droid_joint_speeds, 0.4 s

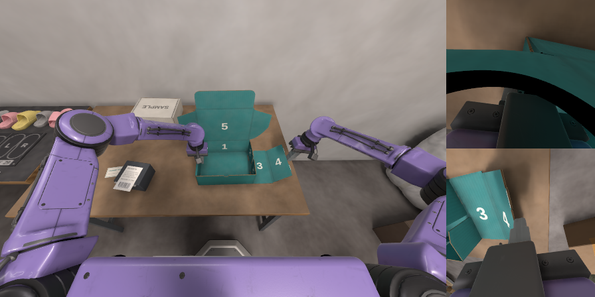R joints 93 62 68 88 -51 -78 40, 524 -324 72, -1 26 -97, 3 -97 -26, 0. L joints 103 17 43 81 -49 -61 69, 540 119 21, 0 0 -100, 3 -100 0, 14. Torso joints 745. Base. Head 0 53. Camera 118 -1 674, 61 0 -79, 0 -100 0

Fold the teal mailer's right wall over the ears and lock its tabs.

[-0.30, -0.01, 0.21, -0.10, 0.46, 0.22, -0.44, 1.00, 0.01, 0.00, 0.00, 0.01, 0.00, 0.00, 0.01, 0.88, -0.001, 0.000, 0.000, 0.000, 0.00, 0.00]
